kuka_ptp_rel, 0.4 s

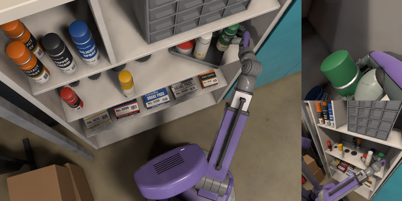R joints -6 119 56 30 -55 47, 682 191 209, 28 86 -42, 95 -32 -1, 54, tips 15 14 122, 21 82 123, 4 83 123, -13 82 119, -28 80 106. Torso joints 422. Camera -100 214 1513, 25 13 -96, 41 -91 -1

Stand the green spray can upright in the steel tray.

PTP_REL {A1 -2.99, A2 -2.13, A3 45.2, A4 9.36, A5 -3.66, A6 -9.13}
GRIP(39.0)
